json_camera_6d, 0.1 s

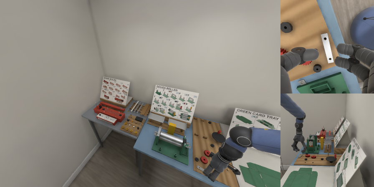R 459 504 617, 0 83 55, -77 35 -53, 32, tips 0 -28 158, 15 27 160, -15 26 160. Base. Camera 828, -1 -83 -56
{"arm": {"position": [0.459, 0.504, 0.617], "rotation": [0.640, 0.425, -0.640, -0.769, 0.352, -0.534], "gripper": 0.032, "thumb": [0.000, -0.028, 0.158], "index": [0.015, 0.027, 0.160], "middle": [-0.015, 0.026, 0.160]}, "base": [0.000, 0.000, 0.000]}

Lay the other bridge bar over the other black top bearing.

{"arm": {"position": [0.459, 0.505, 0.617], "rotation": [0.640, 0.431, -0.636, -0.768, 0.356, -0.532], "gripper": 0.033, "thumb": [0.000, -0.028, 0.158], "index": [0.015, 0.027, 0.160], "middle": [-0.015, 0.026, 0.160]}, "base": [0.000, 0.000, 0.000]}
